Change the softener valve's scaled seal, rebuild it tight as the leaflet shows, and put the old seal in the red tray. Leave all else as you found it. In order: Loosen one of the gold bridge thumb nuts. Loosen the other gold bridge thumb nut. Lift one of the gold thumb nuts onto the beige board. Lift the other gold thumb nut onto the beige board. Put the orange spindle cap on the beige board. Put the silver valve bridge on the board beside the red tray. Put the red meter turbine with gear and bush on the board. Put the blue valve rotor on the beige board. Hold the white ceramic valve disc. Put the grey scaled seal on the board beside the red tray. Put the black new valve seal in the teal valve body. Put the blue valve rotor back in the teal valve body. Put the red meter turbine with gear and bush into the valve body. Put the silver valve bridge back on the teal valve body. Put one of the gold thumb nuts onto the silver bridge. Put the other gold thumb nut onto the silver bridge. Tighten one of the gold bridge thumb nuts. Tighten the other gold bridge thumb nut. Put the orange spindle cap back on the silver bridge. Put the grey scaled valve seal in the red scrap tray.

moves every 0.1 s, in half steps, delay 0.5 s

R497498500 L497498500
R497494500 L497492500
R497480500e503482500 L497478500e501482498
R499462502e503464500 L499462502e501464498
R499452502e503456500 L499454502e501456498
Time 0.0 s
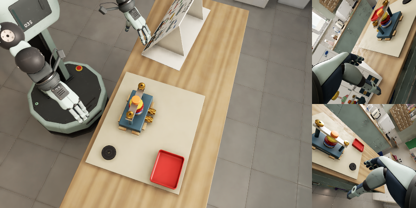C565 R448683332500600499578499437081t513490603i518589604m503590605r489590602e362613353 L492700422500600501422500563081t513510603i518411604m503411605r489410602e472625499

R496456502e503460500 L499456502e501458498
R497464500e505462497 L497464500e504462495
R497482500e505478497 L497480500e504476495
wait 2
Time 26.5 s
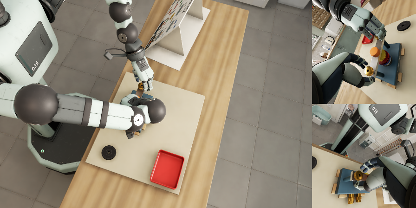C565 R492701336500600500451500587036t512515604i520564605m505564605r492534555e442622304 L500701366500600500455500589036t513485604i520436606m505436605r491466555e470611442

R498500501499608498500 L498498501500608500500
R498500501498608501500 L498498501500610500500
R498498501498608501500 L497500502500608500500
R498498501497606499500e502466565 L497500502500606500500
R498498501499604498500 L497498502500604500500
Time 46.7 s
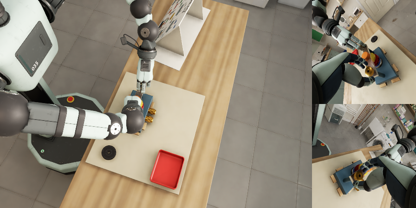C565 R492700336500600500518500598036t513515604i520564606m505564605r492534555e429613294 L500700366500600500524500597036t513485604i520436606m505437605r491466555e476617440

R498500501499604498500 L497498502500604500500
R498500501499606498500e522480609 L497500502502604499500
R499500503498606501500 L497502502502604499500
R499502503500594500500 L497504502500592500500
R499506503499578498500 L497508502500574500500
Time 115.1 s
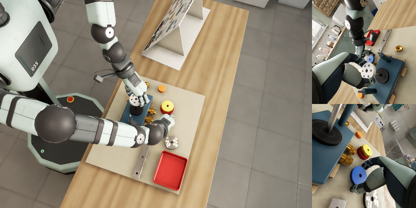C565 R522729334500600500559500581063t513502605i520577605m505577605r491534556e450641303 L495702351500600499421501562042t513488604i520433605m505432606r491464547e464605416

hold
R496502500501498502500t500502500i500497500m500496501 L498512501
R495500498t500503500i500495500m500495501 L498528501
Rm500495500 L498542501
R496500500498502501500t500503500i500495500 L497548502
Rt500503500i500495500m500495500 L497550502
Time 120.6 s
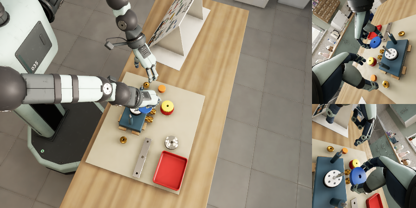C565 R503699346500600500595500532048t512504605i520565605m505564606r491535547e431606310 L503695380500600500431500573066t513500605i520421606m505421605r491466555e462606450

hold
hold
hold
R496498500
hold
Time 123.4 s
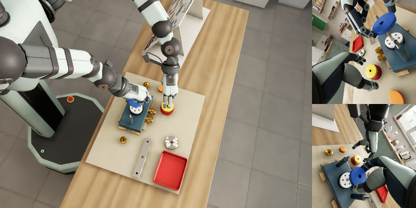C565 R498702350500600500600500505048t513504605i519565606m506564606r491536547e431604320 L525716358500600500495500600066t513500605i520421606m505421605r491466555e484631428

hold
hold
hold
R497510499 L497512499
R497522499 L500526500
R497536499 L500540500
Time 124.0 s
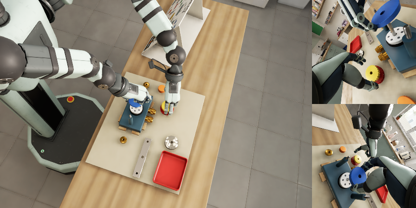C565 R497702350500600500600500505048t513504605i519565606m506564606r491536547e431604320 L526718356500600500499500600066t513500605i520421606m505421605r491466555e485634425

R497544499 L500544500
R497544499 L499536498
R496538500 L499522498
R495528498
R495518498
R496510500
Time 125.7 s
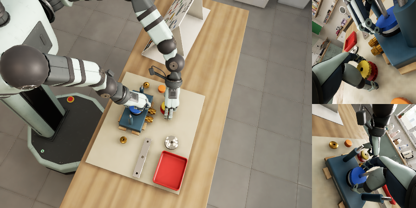C565 R497717350500600500600500505048t512504605i520565605m505564606r491536547e439612322 L527729356500600500499500600066t513500605i520421606m505421605r491466555e487641423

R499486498t500497500i500503500m500502500 Lt500495500i500504500m500505500
R497470499t500494500i500509500m500508500r500499502 Lt500495500i500505500m500505500
R497446499i500509500m500511500r500499504 Lt500495500m500505500
R498428501t500498500r500499504 Lt500499500i500499500m500505500
R498418501t500501500r500499505 Lt500493500i499502500m500502500
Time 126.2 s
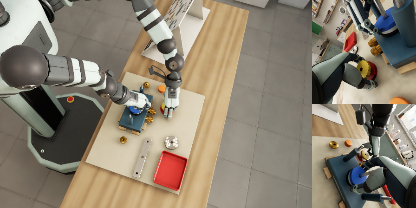C565 R497716350500600500600500505052t512502605i520567606m505567606r491536547e439612322 L526729356500600500499500600056t512496604i520428605m505427605r491466555e487641423

R499422494500502500500t500502500m500501500r500499504 Lt501486499i499506499m500505499r500500498
R503444464500512500500t500502500r500499503 Lt501480498i499509499m500508498
R508472433500522500500t500503500 Lr500500498
R513500412500524500500r500500501 Lt502481498i499510499m500510498r500500498
R512524408501522502500 Lr500500498
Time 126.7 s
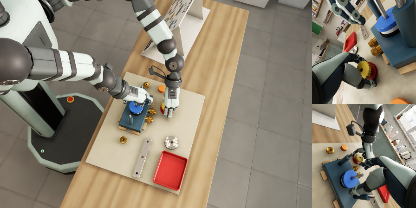C565 R497702350500600500600500505067t512497605i520577606m506577606r491535552e431603320 L526729356500600500499500600052t512495604i520430606m505430605r491466555e487642423

R511540409500518500500e521530451 Lm500509499r500500498
R511548413500516500500
R509556419500516500500 Lr500499498
R508562424500514500500
R507562434499512498500
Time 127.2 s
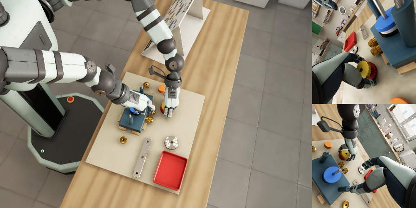C565 R500697333500600500599500488064t513501605i520577606m506578606r491534555e426601313 L526729356500600500499500600050t512493604i520431605m505431605r491466552e487642423

R505560444499512498500 Lr500499498
R504552459500510500500
R502544471500506500500
R501530481
R500520488
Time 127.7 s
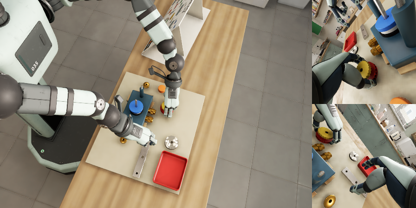C565 R502712312500600500597500475063t513501605i520577606m506578606r491534555e433611302 L526729356500600500499500600050t512493604i520431605m505431605r491465549e487641423

hold
R499502498
hold
hold
hold
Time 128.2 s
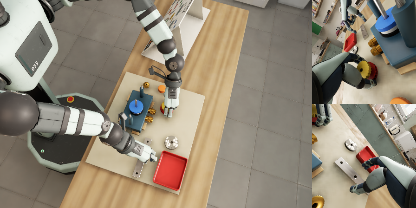C565 R504723304500600500595500470063t513501605i520577606m506578606r491534555e437619298 L526729356500600500499500600050t512493604i520431605m505431605r491464548e487641423

hold
hold
R499498503
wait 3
R498502501t500502500i500498500m500497500 L497496499
R498506501t500506500i500494500m500494500 L497490499
R498508501t500509500i500491500m500491500 L497478499
R497510502t500501500i500501500m500500499 L498466501
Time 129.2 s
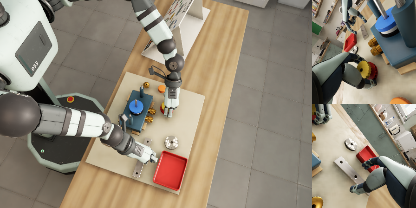C565 R504723304500600500595500470063t513501605i520577606m506578606r491534555e437619299 L526729356500600500499500600050t512493604i520431605m505431605r491464548e487641423

R497512502t500505500i500498500m500497499r500500499 L498450501e494478510
R498514501t500499500m500498500r500499500 L494434501500494500500e490464515
R498514501500498500500t500503500m500495501 L471426498500470500500e478438522
R497512499t500504500i500496500m500496500r500500501 L445422492500446500500e466420529
R497508499i500496500 L423424490500440500500
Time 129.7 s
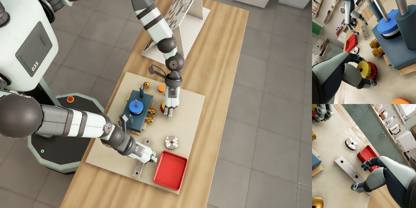C565 R504725304500600500595500470050t513508605i520571606m505571606r491534555e438620299 L526725356500600500499500600050t513493604i520431605m505431605r491464548e486639423

R498506501t500501500i500499500 L416432490502444499500t500480498i500509499r500499499
Rt500507499i500497499m500495499r500500499 L418446489501448502500
R498504501t501514498i499494499m500492499r500500497 L424458488501450502500
Rt501517497i499491499m500492498 L435472491501450502500
Rt500495501i500500501m500504501r500500501 L443484493500452500500
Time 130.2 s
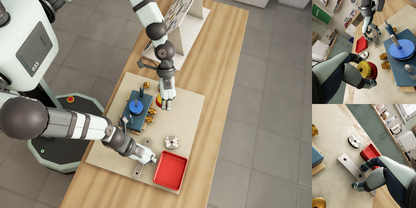C565 R504728304500600500596500471043t513511605i520567606m505566605r491534556e440623298 L517707354500600499468501595050t513493604i520431605m505431605r491464548e479621430

Rt499489501 L463500496500464500500
Rt499487501i501503500m500506501 L480510497500478500500
Rt500495500
Rt500499500i501502500 L498504501501496502500t502481498
Rt500501500
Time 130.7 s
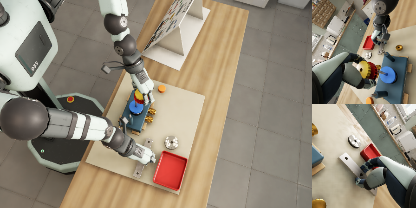C565 R504729304500600500596500471027t513523604i519563605m505561604r491534554e440623298 L498697352501600500428500569049t511493604i521431605m505431605r491463547e467606424

hold
Rt500501500m500503501 L498498501
Ri500503500
hold
hold
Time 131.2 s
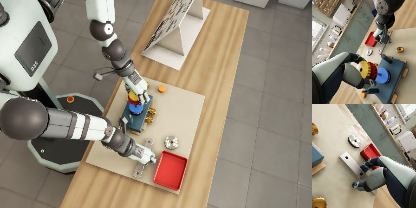C565 R504729304500600500596500471040t513512605i520565605m505565605r491534555e440623298 L496698351500600500421500561049t512493604i521431605m505431605r491463547e465606419

hold
Rm500503501
L499500503t503481498i498509499
Ri500502501
hold
Rm500503502 L498500501
Ri500501500
hold
R503504498m500503501 L499502498
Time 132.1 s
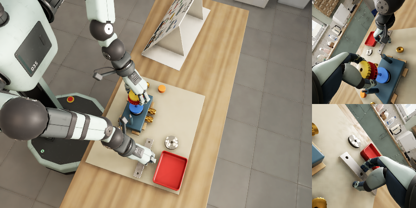C565 R504729304500600500596500471040t513513605i520566605m505565605r491534555e440623298 L496698352500600500421500561049t513493604i520431605m505431605r491463547e465606419

R505504497500502500500i500499500 L498506497
R503504498m500505501 L498510497
R502504499m500506501 L500512500t500480498
L500512500
Ri500501500m500506501 L500510500
Rm501506501 L498506501
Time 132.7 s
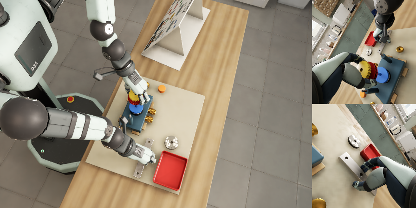C565 R505729304500600500596500471040t513513605i520566606m505563605r491534555e440624298 L496699351500600500421500562050t514493604i520431605m505431605r491463547e466606418

Rm501506501
R497502499499500503500m501507501 L498500501
Ri500502500
R500504500
Rm500505501
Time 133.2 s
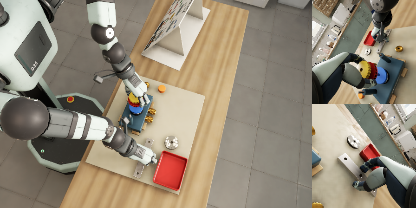C565 R505729304501600500595499470039t513513605i520564605m505564605r491534555e441624299 L496702351500600500421500562049t513493604i520431605m505431605r491463547e467607417

Rt500502500i500499500m500501501 L498500501
R497502499t500505500i500495500m500496500 L498510501
R496500500t500505500m500496500 L498520501
Rt500505500i500495500m500495500 L498528501
R494500501500502500500t500504500i500495500m500495500 L498530501
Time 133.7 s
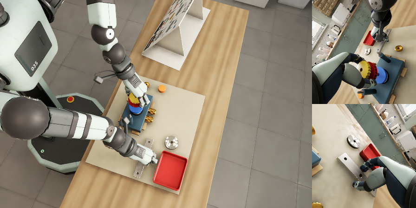C565 R505729304500600500595500470040t513513605i520565605m506566605r491534555e441624299 L496702351500600500421500562049t512493604i520431605m505430605r491463547e467607417

Rt500504500i500495500m500495500 L498532501
Rt500504500i500495500m500495500 L498530501
Rt500505500i500499500m500495500 L498524501
Rt499500500m500495500 L498518501
Rm500495500 L498508501
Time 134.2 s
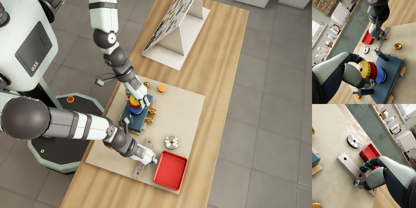C565 R505729304500600500595500469029t513519605i520559605m506562605r491534555e441624299 L496708351500600500421500562049t512493604i520431605m505431605r491463547e469610415

Rt500505499i499496499m500498499
Rt501513497i499493498m499496498r500500498
Rt502519495i499491498m499494497
Rt502519494m499493497r500500497
Ri499490497
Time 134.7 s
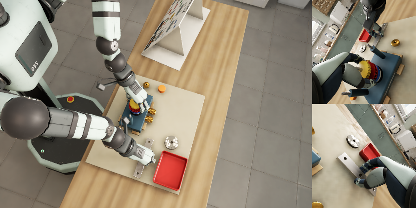C565 R505729304500600500595500469024t513520605i520557606m506557606r491534555e440623299 L496714351500600500421500562049t512493604i520431605m505431605r491463547e471614412

Rr500500498 L498500501t500486499i500507500m500507499
Rm500492497r500500498 L498500501498498501500t500495500i500502500m500503500
Lt500501500i500499500m500499500
Rr500500498
Li500499500m500499500
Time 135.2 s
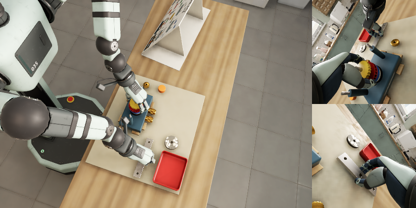C565 R505729304500600500595500469021t513523604i520556605m505556605r491534552e440624299 L496714351500600500421500562049t512493604i520431605m505431605r491463547e471614412

Rt501517495r500501498 L498498501500502500500t500501500i500499500m500499500
R498498501 L498496501t500503500i500497500m500497500
R498486501 L498484501t500507500i500493500m500493500r500501502e500498509
R497468504r500501498 L498468501t500505500r500501504
R497444515 L497446502r500501504
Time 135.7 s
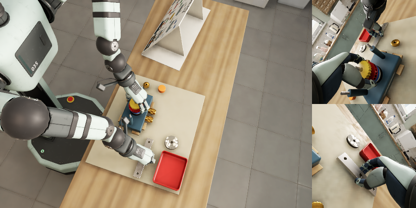C565 R505729304500600500595500469021t513523604i520556605m505556605r491534550e441624299 L496714351500600500421500561053t512495604i520429605m505429606r491463547e471614413

R493426529 L497430504r500501505
R488422553 L497430504r500501504
R486424570 L500438509t500499500r500501504
R486434581 L511458544500508500500
R485442587 L524476583499516498500
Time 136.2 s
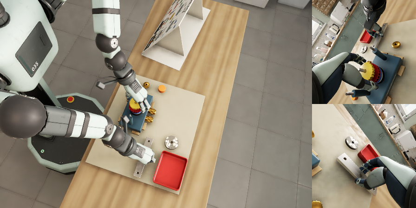C565 R505723305500600500595500469021t512522604i520556605m505556605r491535547e438619300 L496708351500600500421500562066t512501605i520422605m505422606r491464550e469611416

R484448594 L529490605499518498500
R482454595 L529498605500514500500e505522614
R481464589 L524504595500512500500e502528602
R483472581e496490550 L522504584502510499500e496528590
R485484568e503498542 L519504570502510499500
